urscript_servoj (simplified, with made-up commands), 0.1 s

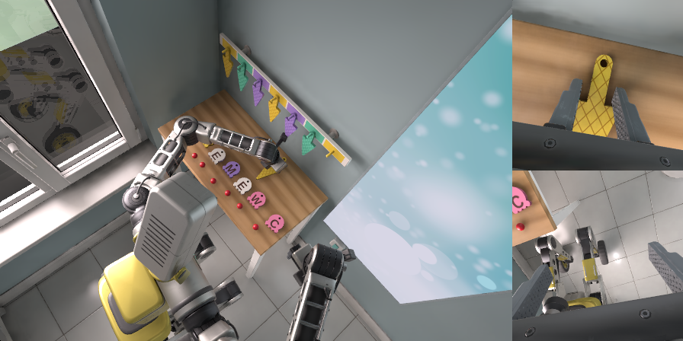R joints -11 141 46 94 145 -105 39, 330 -233 286, 0 0 -100, 0 -100 0, 110. L joints 89 36 -82 92 69 -86 61, 564 168 18, 41 4 -91, 10 -99 0, 36. Torso joints 158. Base. Camera 98 -226 1178, 29 32 -90, 84 -54 8
right: servoj([-0.1901, 2.4678, 0.8073, 1.6433, 2.5232, -1.8283, 0.6816])
right: rq_move(0)
left: servoj([1.5562, 0.6356, -1.4303, 1.6042, 1.1962, -1.4947, 1.0573])
left: rq_move(172)
set_torso([0.158])
set_base([0.000, 0.000, 0.0000])

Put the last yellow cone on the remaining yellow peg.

left: servoj([1.5530, 0.6338, -1.4314, 1.6025, 1.1932, -1.4911, 1.0578])
set_base([0.000, 0.000, -0.0001])
